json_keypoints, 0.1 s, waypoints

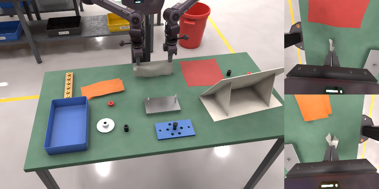R 490 -94 979, -1 1 -100, -100 1 1, 2. L 491 102 979, -1 0 -100, 100 0 -1, 3. Base. Camera 1621 -222 1872, -69 9 -72, 14 99 -1
{"right": {"points": [490.7, -94.7, 1099.4, 500.9, -94.0, 979.3, 478.5, -93.8, 979.5]}, "left": {"points": [491.4, 101.2, 1099.1, 501.9, 101.6, 979.1, 479.4, 101.8, 979.2]}, "base": [0.0, 0.0, 0.000]}

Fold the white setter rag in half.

{"right": {"points": [519.7, -98.3, 1069.4, 529.5, -98.3, 949.4, 509.2, -98.1, 949.4]}, "left": {"points": [520.3, 96.6, 1069.1, 530.8, 97.3, 949.1, 509.9, 97.4, 949.1]}, "base": [0.0, 0.8, 0.000]}
